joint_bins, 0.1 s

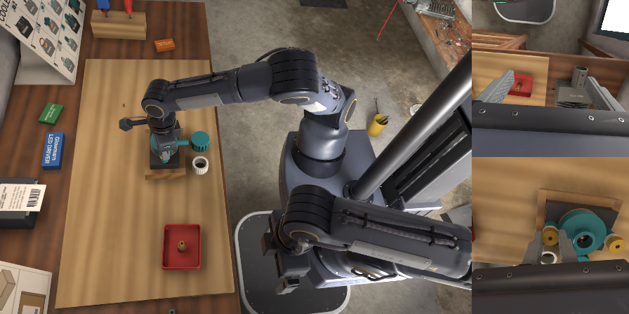R joints -46 57 -62 89 33 60 150, 514 -152 125, -1 0 -100, 21 -98 0, 23. L joints -27 -9 -8 115 -21 81 23, 296 217 299, 0 0 -100, 0 100 0, 110. Torso joints 514. Base. Camera 491 411 1013, -17 -51 -84, -99 12 12

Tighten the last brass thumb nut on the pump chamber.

127 130 125 128 132 130 144 0 128 128 128 128 128 128 128 255 128 128 128 128
